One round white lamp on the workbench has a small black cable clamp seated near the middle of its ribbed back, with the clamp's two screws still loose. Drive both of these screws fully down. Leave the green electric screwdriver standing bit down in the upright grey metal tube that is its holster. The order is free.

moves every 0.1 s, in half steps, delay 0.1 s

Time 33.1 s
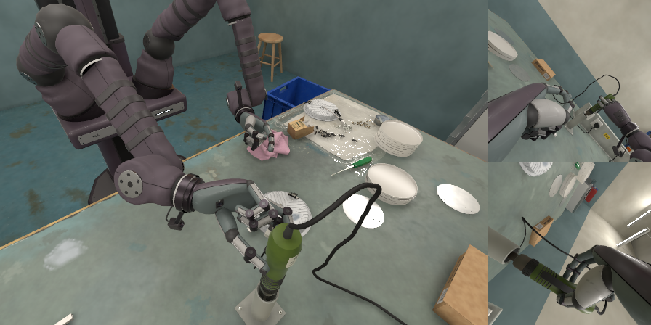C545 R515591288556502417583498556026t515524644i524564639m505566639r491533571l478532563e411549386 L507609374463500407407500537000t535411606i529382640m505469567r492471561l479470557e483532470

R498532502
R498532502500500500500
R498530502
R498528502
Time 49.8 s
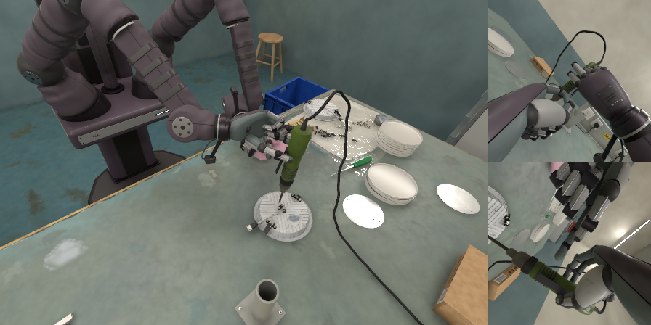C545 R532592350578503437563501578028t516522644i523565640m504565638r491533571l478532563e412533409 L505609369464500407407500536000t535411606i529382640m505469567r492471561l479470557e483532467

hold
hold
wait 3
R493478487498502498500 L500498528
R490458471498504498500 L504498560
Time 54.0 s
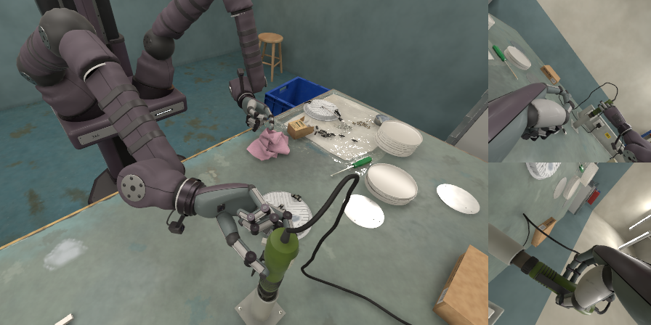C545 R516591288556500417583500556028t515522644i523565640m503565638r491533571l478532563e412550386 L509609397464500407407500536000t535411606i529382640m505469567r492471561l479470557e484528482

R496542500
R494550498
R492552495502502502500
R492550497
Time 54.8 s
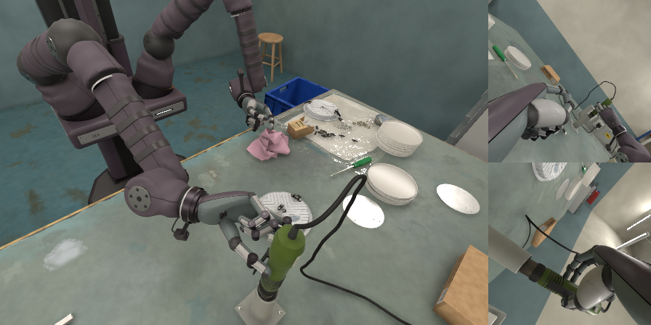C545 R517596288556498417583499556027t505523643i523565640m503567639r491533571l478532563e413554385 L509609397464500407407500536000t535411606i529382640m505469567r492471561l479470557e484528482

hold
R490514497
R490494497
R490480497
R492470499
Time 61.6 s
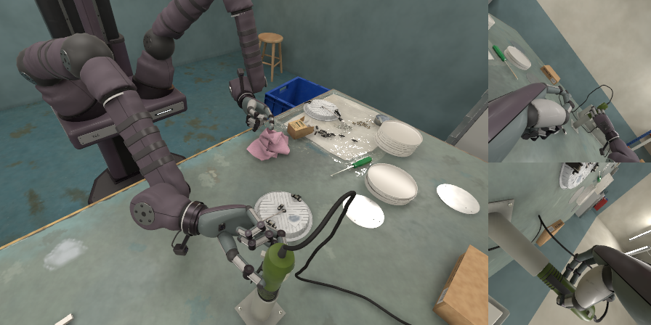C545 R516604288556487418583509555029t514520644i524565640m503562637r491533571l478532563e417561385 L509609397464500407407500536000t535411606i529382640m505469567r492471561l479470557e484528482

R496496500t500499500i500501500m500501500
R494496502t500499500i501504500m500505501
R487496509t500497500i501506501m500506501
R478498523t501480496i500517500m501520502
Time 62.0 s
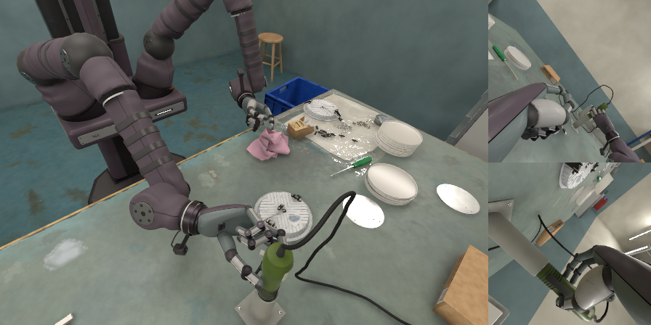C545 R516604288556487418583509555035t514518644i524569640m503567638r491533571l478532563e417560386 L509609397464500407407500536000t535411606i529382640m505469567r492471561l479470557e484528482

R463498544t501476495i500525500m502526502
R448496563t501484496i499517500m502520501
R433492578t500496499i499504500m502506501
R424488583t500502500i500494500m501496500
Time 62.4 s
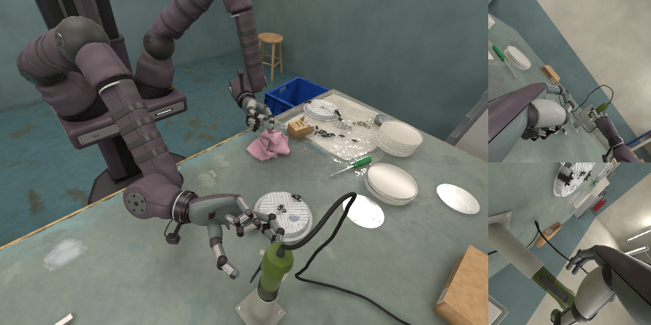C545 R507603299556487418583509555077t515498639i524590640m506590640r491533571l478532563e415550391 L509609397464500407407500536000t535411606i529382640m505469567r492471561l479470557e484528482

R422484581i500493500m501492500
R425482573t500501500
R436482560
R449484545i500499500
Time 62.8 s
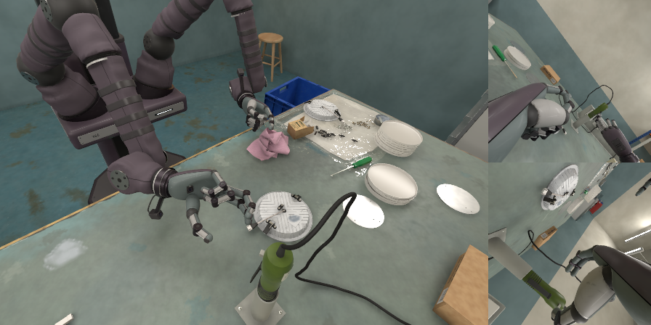C545 R496601310556487418583509555069t515500639i524584640m507583640r491533571l478532563e410537397 L509609397464500407407500536000t535411606i529382640m505469567r492471561l479470557e484528482

R466490528
hold
hold
hold
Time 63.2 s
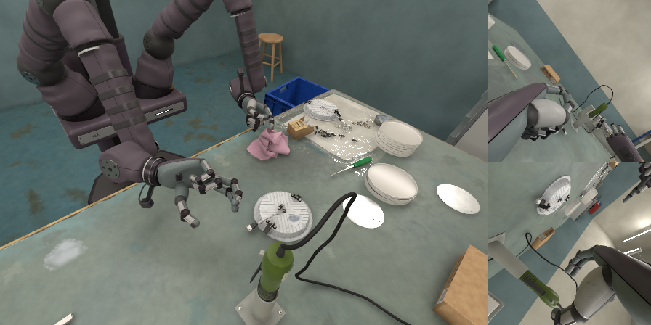C545 R492600314556487418583509555068t515500640i524584640m507583640r491533571l478532563e408534399 L509609397464500407407500536000t535411606i529382640m505469567r492471561l479470557e484528482

hold
hold
hold
hold
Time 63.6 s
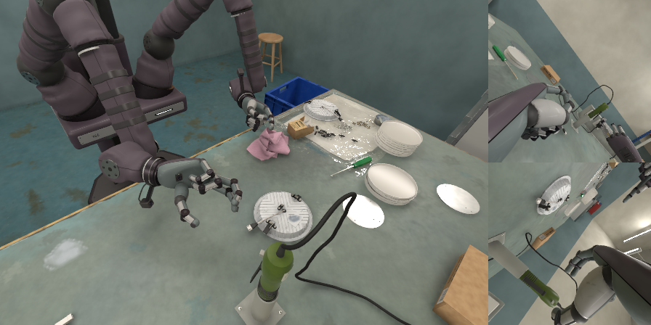C545 R492600314556487418583509555068t515500640i524584640m507583640r491533571l478532563e408534399 L509609397464500407407500536000t535411606i529382640m505469567r492471561l479470557e484528482

hold
hold
hold
hold
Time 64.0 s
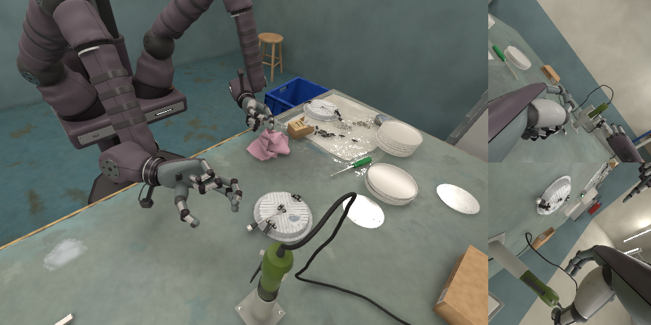C545 R492600314556487418583509555068t515500640i524584640m507583640r491533571l478532563e408534399 L509609397464500407407500536000t535411606i529382640m505469567r492471561l479470557e484528482

done
